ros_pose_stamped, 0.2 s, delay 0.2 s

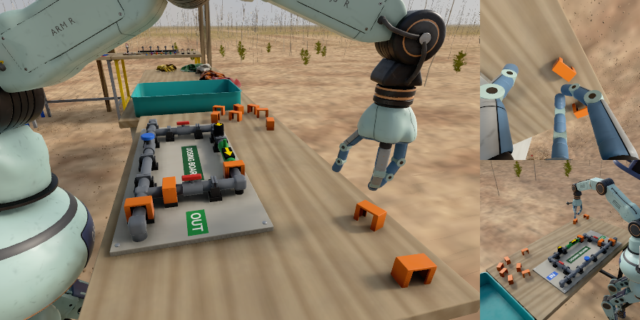R 554 -313 927, 0 0 -100, 18 -98 0, 50, tips 0 -79 147, 9 5 147, -9 5 147. Base. Camera 106 -597 1197, 44 79 -43, 87 -49 -1
pose: {position: {x: 0.5543, y: -0.3132, z: 0.9274}, orientation: {x: -0.996, y: -0.090, z: 0.000, w: 0.002}}
gripper: {position: 0.0500}
thumb: {thumb_x: 0.0000, thumb_y: -0.0786, thumb_z: 0.1468}
index: {index_x: 0.0089, index_y: 0.0052, index_z: 0.1470}
middle: {middle_x: -0.0088, middle_y: 0.0050, middle_z: 0.1465}
base: {forward: 0.0000, left: 0.0000, turn_left: 0.000}

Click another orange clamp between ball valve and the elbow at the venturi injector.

pose: {position: {x: 0.5706, y: -0.3458, z: 0.8933}, orientation: {x: -1.000, y: -0.022, z: -0.003, w: 0.001}}
gripper: {position: 0.0494}
thumb: {thumb_x: 0.0000, thumb_y: -0.0786, thumb_z: 0.1469}
index: {index_x: 0.0084, index_y: 0.0045, index_z: 0.1461}
middle: {middle_x: -0.0087, middle_y: 0.0050, middle_z: 0.1465}
